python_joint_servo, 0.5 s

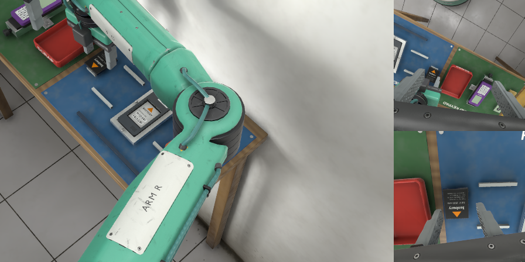R joints 87 2 -94 69 -91 85 75, 639 85 41, 0 0 -100, -15 -99 0, 55. L joints 106 42 -88 108 105 -98 67, 531 177 230, 0 0 -100, 0 100 0, 110. Torso joints 544. Camera 122 -379 919, 46 19 -87, 48 -87 6
right.servo_j([1.525, 0.040, -1.636, 1.197, -1.590, 1.492, 1.311])
right.gripper.move(0.055)
left.servo_j([1.842, 0.740, -1.538, 1.892, 1.829, -1.709, 1.174])
left.gripper.move(0.110)
torso.move(0.544)

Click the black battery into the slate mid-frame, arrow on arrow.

right.servo_j([1.515, 0.021, -1.641, 1.165, -1.596, 1.483, 1.427])
left.servo_j([1.845, 0.739, -1.536, 1.890, 1.832, -1.712, 1.174])
